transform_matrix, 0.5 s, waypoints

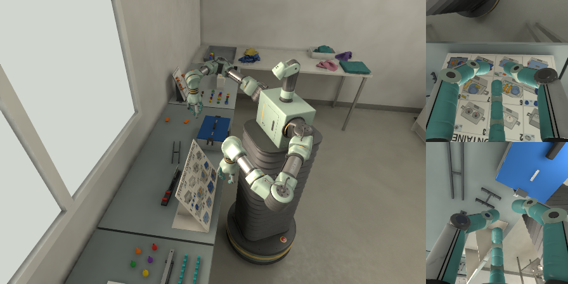R 426 -357 290, -3 6 -100, -84 53 6, 30, tips 0 -5 144, 28 16 147, -27 16 147. L 401 185 237, -4 -14 -99, -4 99 -14, 24, tips 0 20 147, 18 -10 147, -18 -10 147. Base. Camera 747 962 1143, -25 -74 -63, -95 31 2
right matrix: -0.537 -0.843 -0.029 0.426 -0.843 0.535 0.059 -0.357 -0.034 0.056 -0.998 0.290; gripper: 0.030; thumb: 0.000 -0.005 0.144; index: 0.028 0.016 0.147; middle: -0.027 0.016 0.147
left matrix: -0.998 -0.040 -0.043 0.401 -0.034 0.990 -0.140 0.185 0.048 -0.138 -0.989 0.237; gripper: 0.024; thumb: 0.000 0.020 0.147; index: 0.018 -0.010 0.147; middle: -0.018 -0.010 0.147
base: 0.000 0.000 0.000

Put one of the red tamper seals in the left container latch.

right matrix: -0.537 -0.843 -0.029 0.423 -0.843 0.535 0.056 -0.358 -0.032 0.054 -0.998 0.290; gripper: 0.029; index: 0.027 0.016 0.147; middle: -0.028 0.016 0.147
left matrix: -0.998 -0.040 -0.043 0.398 -0.033 0.990 -0.139 0.184 0.048 -0.137 -0.989 0.237; thumb: 0.000 0.019 0.147; index: 0.017 -0.011 0.147
base: 0.029 0.053 0.066
